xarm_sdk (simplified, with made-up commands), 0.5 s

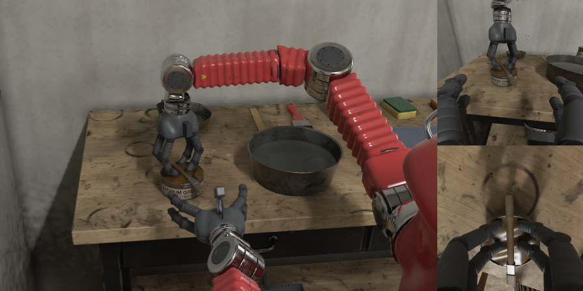R 459 -607 54, 0 0 -100, -90 -44 0, 22, tips 19 -19 146, 18 19 146, -18 19 146, -18 -19 146. L 413 -398 96, 8 -99 -14, -100 -9 0, 126, tips 18 74 147, 18 -74 147, -18 -74 147, -18 74 146. Camera 531 543 758, -13 -86 -49, -99 13 2
right.set_servo_cartesian([459.4, -606.9, 54.3, -179.8, 0.1, -63.8])
right.set_gripper_position(150)
right.move_thumb(18.5, -19.4, 146.1)
right.move_index(18.4, 18.9, 145.8)
right.move_middle(-18.4, 18.7, 146.0)
right.move_ring(-18.4, -19.3, 145.9)
left.set_servo_cartesian([413.1, -398.3, 96.0, -179.9, -82.0, -85.2])
left.set_gripper_position(850)
left.move_thumb(18.4, 74.0, 146.6)
left.move_index(18.4, -74.0, 146.6)
left.move_middle(-18.4, -74.0, 146.7)
left.move_ring(-18.4, 73.6, 146.3)

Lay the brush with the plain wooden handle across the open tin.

right.set_servo_cartesian([459.0, -606.4, 84.2, -179.8, 0.1, -63.8])
right.set_gripper_position(171)
right.move_thumb(18.5, -20.7, 146.1)
right.move_index(18.4, 20.7, 145.6)
right.move_middle(-18.4, 20.6, 145.9)
right.move_ring(-18.4, -20.6, 146.5)
left.move_thumb(18.4, 73.9, 146.6)
left.move_middle(-18.4, -74.2, 146.0)
left.move_ring(-18.4, 73.5, 146.3)
